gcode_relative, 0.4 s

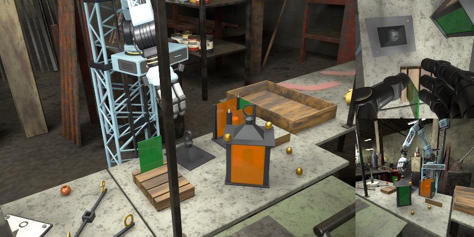R 553 -305 1009, 27 3 -96, 92 -30 25, 16, tips 0 -21 176, 30 19 178, 0 19 178, -30 19 178. Base. Camera 1317 -1059 1486, -63 65 -42, 74 67 -6

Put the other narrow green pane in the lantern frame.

G91 G1 X-3.4 Y-80.7 Z-0.3 A12.2 B5.2 C2.7 S16.8
